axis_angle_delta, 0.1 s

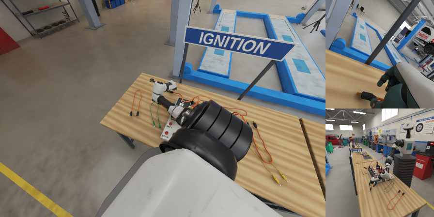R 382 -630 69, 0 -34 -94, -13 -93 33, 17, tips 15 25 124, 16 69 125, 6 44 74, -10 40 66, -22 39 59. Base. Head -52 55. Camera 35 -62 736, 35 -45 -82, -79 -61 0

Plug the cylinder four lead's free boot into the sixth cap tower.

position: -0.1 -0.5 -1.9; rotation: -0.01 -0.19 0.98 3.6; gripper: 1.7; thumb: 0.1 0.0 0.0; index: 0.0 0.0 0.0; middle: 0.0 0.0 0.0; ring: 0.0 0.0 0.0; little: 0.0 0.0 0.0
base: 0.0 0.0 0.0
